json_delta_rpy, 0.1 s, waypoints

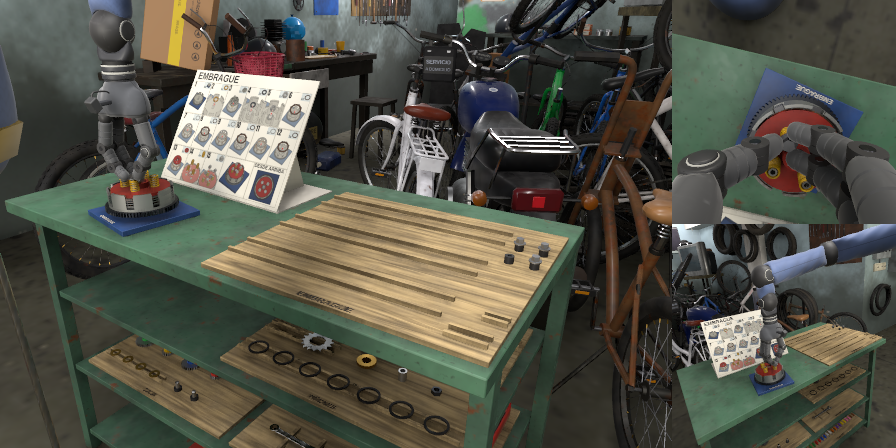R 713 141 111, 1 0 -100, 18 98 0, 2, tips 0 -12 176, 15 12 177, -15 13 178. Base. Camera -170 -511 403, 90 24 -37, 25 -97 0

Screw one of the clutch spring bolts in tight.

{"arm": {"position": {"x": -3.1, "y": 0.3, "z": -3.2}, "rotation": {"roll": 0.1, "pitch": 0.0, "yaw": -33.6}, "grip": 0.00, "thumb": {"thumb_x": 0.0, "thumb_y": 2.3, "thumb_z": -0.9}, "index": {"index_x": 0.0, "index_y": -1.1, "index_z": -0.4}, "middle": {"middle_x": 0.0, "middle_y": -1.2, "middle_z": -0.5}}, "base": {"forward": 0.0, "left": 0.2, "turn_left": 0.1}}
